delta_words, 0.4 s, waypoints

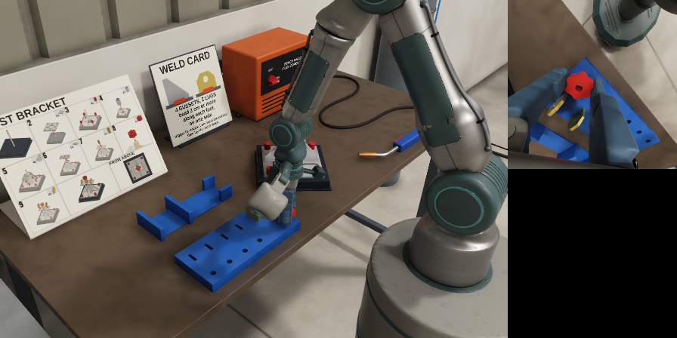R 87 769 949, 0 100 0, -22 0 -98, 40. Base. Camera 1640, 1 55 83, 100 -1 0

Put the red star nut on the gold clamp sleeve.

R right 11 up 54 away 59 ccw 22 close 10 B500500500
